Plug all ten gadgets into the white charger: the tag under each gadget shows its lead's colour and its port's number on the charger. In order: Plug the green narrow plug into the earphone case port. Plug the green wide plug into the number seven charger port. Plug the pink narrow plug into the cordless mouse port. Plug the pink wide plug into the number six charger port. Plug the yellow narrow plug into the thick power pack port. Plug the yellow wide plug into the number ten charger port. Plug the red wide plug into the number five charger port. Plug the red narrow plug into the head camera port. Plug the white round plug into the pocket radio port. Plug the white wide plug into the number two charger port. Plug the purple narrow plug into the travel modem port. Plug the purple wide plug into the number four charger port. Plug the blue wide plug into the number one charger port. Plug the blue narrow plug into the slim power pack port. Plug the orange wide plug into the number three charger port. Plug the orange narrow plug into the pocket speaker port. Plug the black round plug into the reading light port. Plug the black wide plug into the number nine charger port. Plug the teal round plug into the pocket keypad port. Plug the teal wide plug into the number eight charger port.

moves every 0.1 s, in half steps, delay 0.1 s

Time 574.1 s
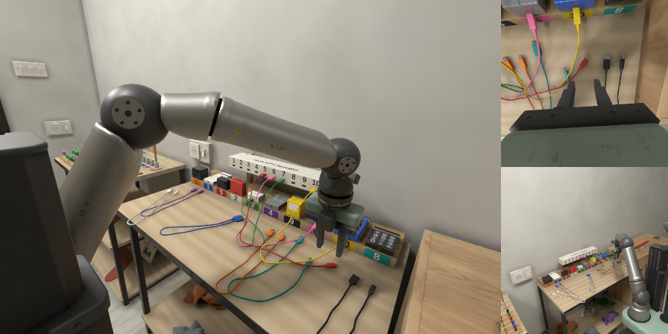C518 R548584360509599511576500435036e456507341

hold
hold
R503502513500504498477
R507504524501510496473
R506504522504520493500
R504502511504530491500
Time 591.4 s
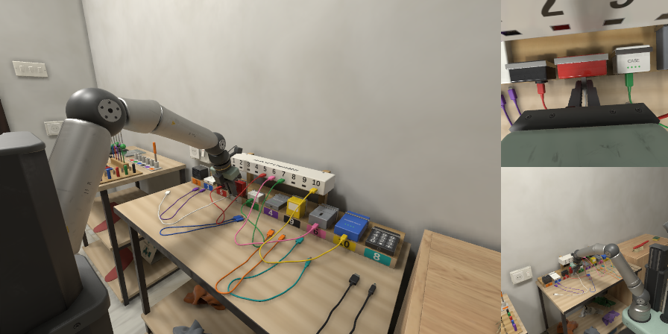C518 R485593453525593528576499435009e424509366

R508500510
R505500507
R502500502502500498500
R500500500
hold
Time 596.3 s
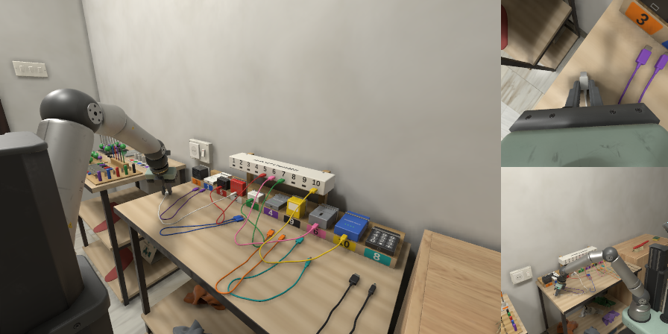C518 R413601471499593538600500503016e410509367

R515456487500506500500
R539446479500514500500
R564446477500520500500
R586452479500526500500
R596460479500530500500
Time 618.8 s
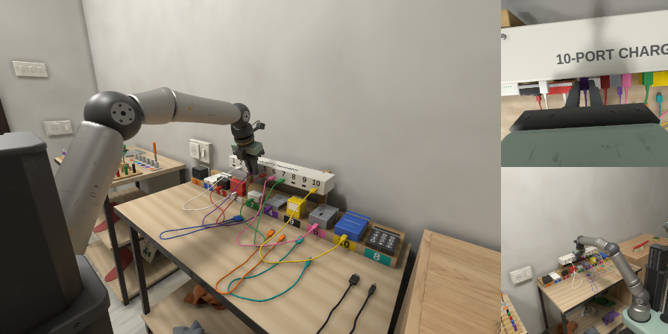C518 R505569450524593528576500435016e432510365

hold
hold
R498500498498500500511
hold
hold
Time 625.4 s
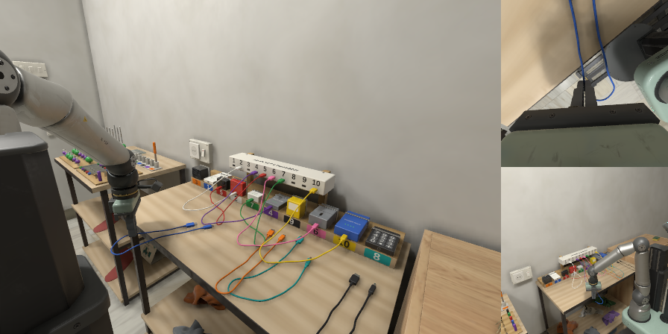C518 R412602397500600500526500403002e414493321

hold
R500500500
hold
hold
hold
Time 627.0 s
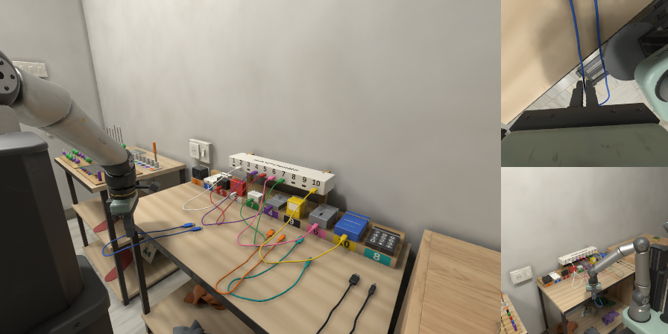C518 R411602397500600500526500403018e414493321

hold
R500494500
R500476500
R508458502500500498511
R533452509502500490500
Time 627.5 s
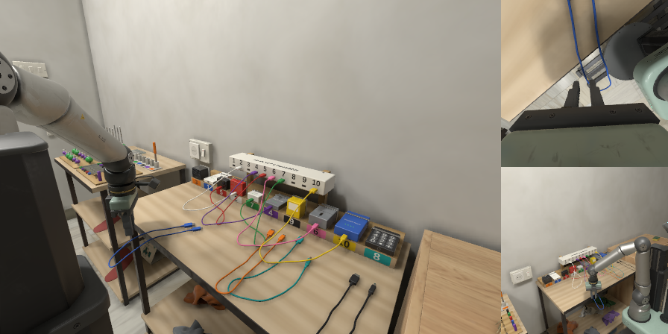C518 R412597397501600500526500403029e415493318

R560458517506500481500
R583474521507500475500
R599488527508498471500
R606496530508498469500
R603500527508500471500
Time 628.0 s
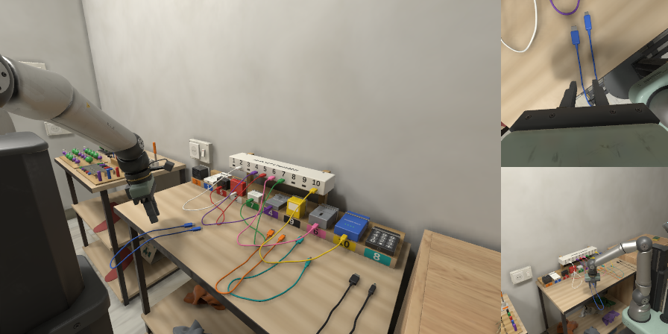C518 R435590403524597507527500404029e416493318

R589510525505500477500
R569520520504500482500
R542526513
R520524504
R506514501
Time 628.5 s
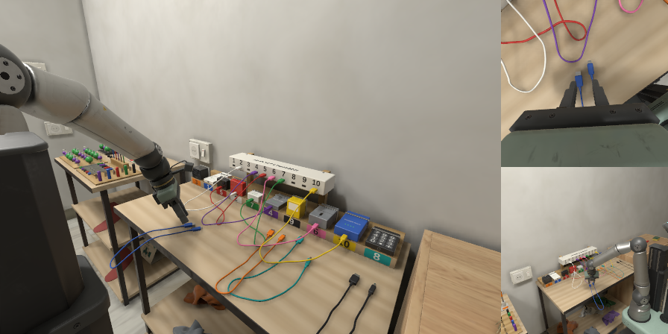C518 R451595407536593510527500404029e414494326

hold
hold
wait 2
R496514511500496500500
R494526521502492500500
R494530517500492500500
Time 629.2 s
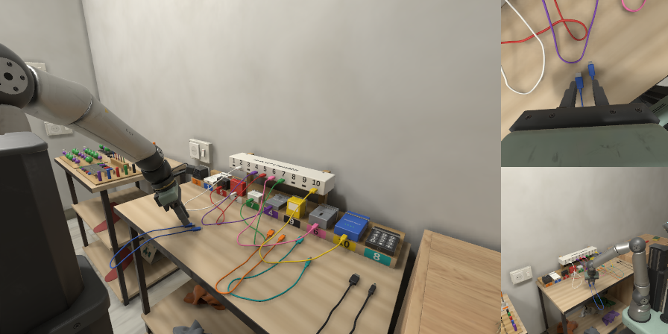C518 R451598409536593511529500404029e413494330

R499526506500496500500
R500518502
hold
hold
R500502500500500500471
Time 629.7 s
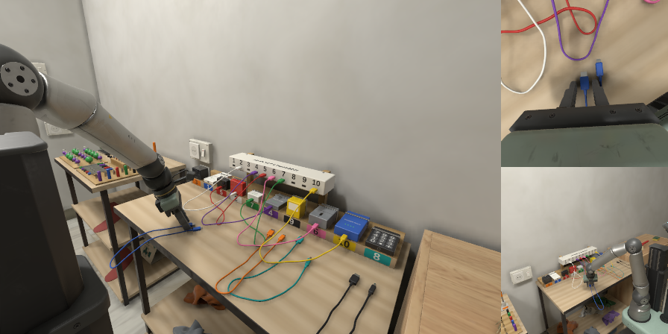C518 R450602411536593512531500405029e412495332

hold
hold
hold
R500500500
R496486499
R492468498
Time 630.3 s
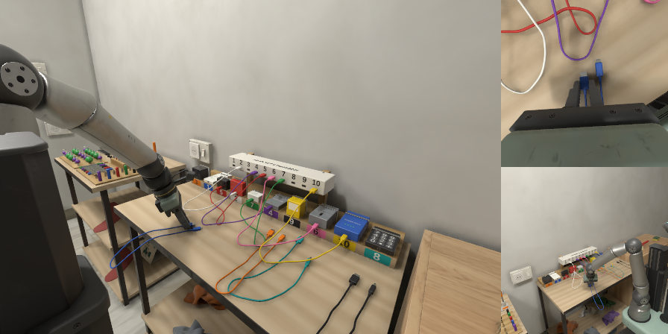C518 R450601411536593512531500405016e412495331

R489460496
R489466496
R494480499
hold
hold
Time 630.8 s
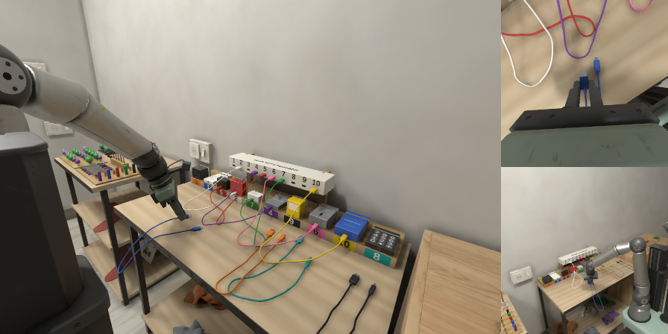C518 R448594410536593512531500405016e414494326

hold
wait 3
R504486509
R512472523500498500500
R522466541500492500500
R531462557500486500500
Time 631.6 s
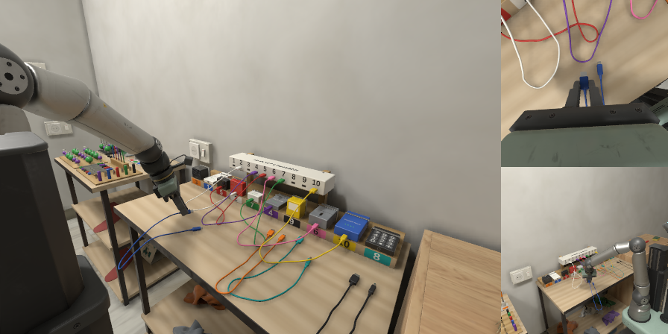C518 R451589415535593513534500406016e413494328

R536460571500480500500
R541458578500474500500
R542458582502470498500
R542458582502468498500
R544460583500468500500
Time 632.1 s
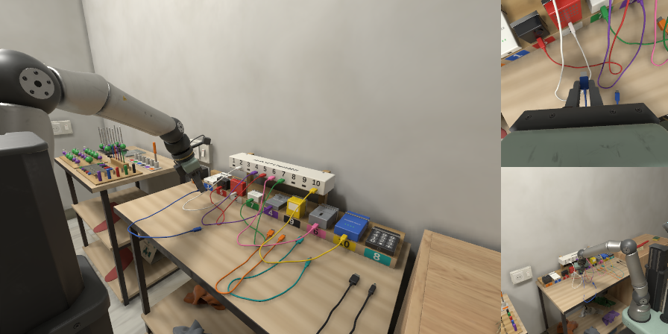C518 R462577437531593521556500417016e413497343

R544464583500470500500
R544468585502472500500e529528565
R544472583502476498500e535532567
R544482572500482498500
R536492561500488500500
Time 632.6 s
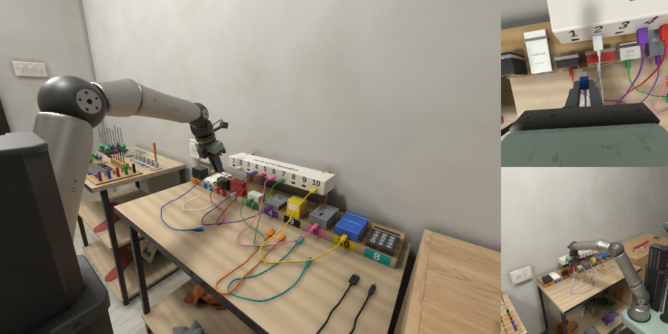C518 R474569459525593528574500433016e420506362

R528498543
R519502524
R508502510
hold
R500500500
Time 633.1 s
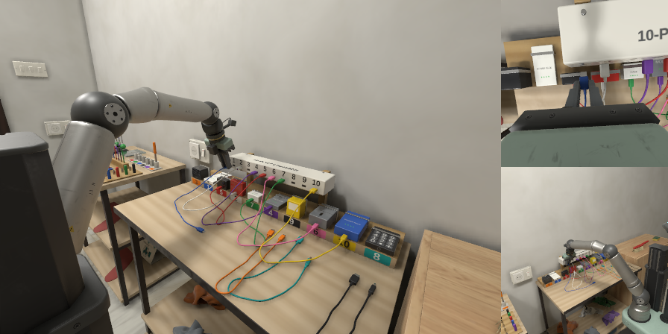C518 R478569465524593528576500435016e424510368

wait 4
R505502503
R509502508
R510502510
R508500510
R510500510
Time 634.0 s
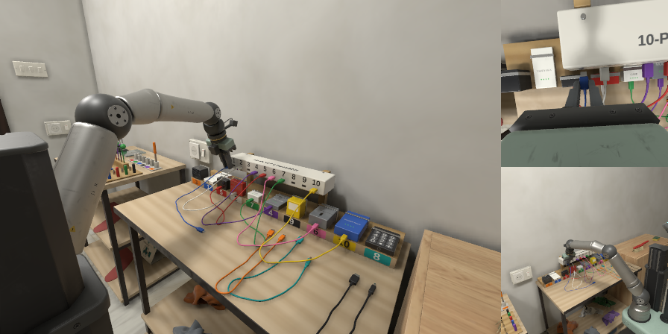C518 R480569467524593528576500435016e425512370

R510500512
R511500515502500498500
R513500515505500497500
R515500517507498495500
R517500518507498493500
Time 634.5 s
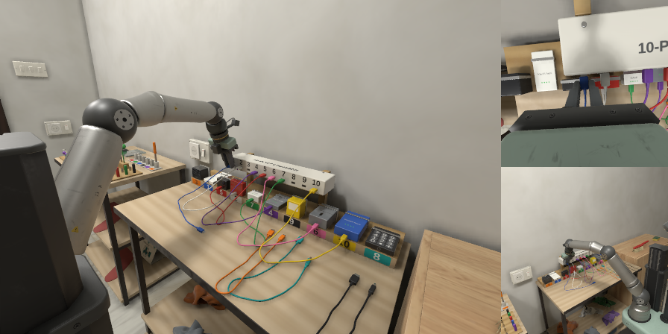C518 R482569469524593528576500435016e426514372

R513500515505500495500
R511500515503500496500
R508500510502500498500
R505500505
R502500502
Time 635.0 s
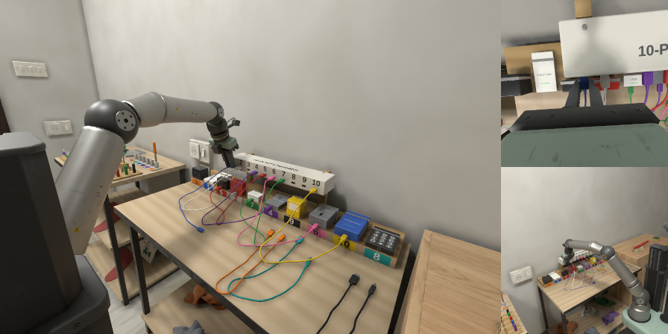C518 R482569469524593528576500435016e426514372

R500500500502500498500
R500500498
hold
hold
R498500498500500500511
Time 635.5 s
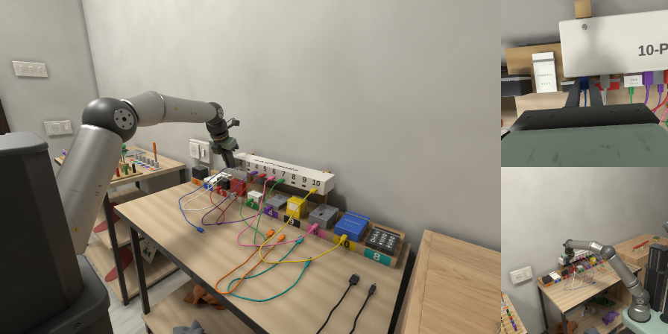C518 R482569469525592529576500435016e426513372

hold
hold
hold
R496490497
R492474490
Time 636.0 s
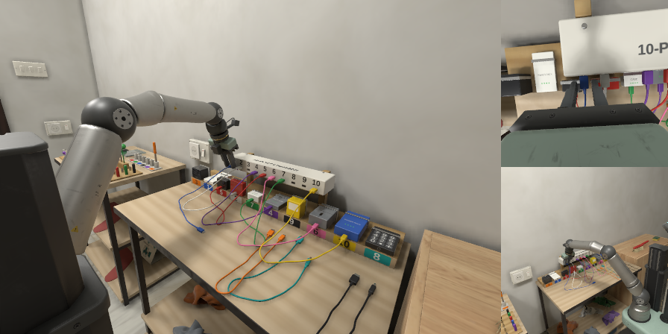C518 R482568469525592529576500435027e426513371

R483470474500508500500
R473482454500524500500
R469496441500534500500
R476510440500536502500
R483520445498538502500
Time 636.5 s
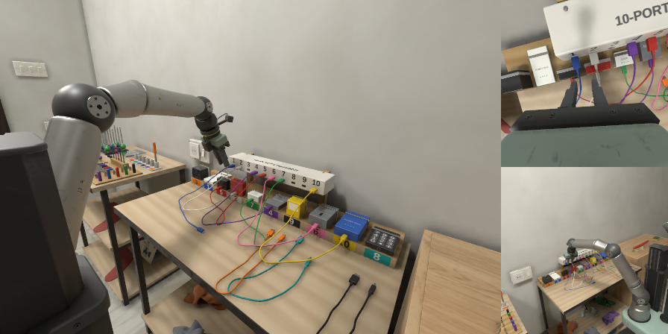C518 R475565456530593523560501420027e418506361

R484524448498538500500
R486524450500538500500
R487520452500538500500
R487520456498538500500
R487520456500538500500
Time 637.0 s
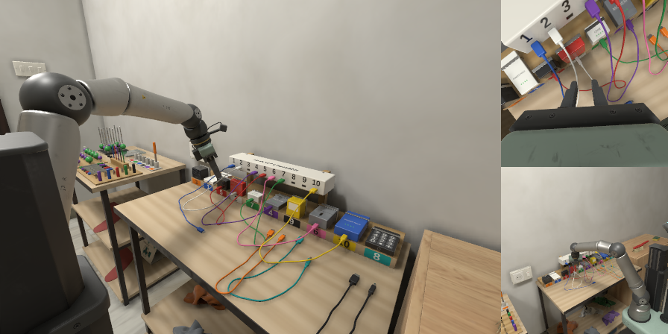C518 R471571442536593510527500404027e412503356

R487522456500538500500
R487520456500538500500
R487520456500538500500
R487520456500538502500
R487522456498538502500
